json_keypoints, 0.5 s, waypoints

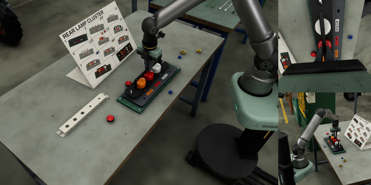R 576 -6 106, 0 0 -100, -85 53 0, 11. Base. Camera 566 834 810, 5 -69 -73, -100 -7 1
{"arm": {"points": [575.9, -6.6, 225.7, 589.4, -14.5, 105.6, 562.7, 2.2, 105.7]}, "base": [0.0, 0.0, 0.000]}

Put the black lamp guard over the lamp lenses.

{"arm": {"points": [575.1, -6.4, 217.0, 586.6, -13.0, 97.0, 563.9, 1.1, 97.0]}, "base": [-0.2, 0.1, 0.000]}
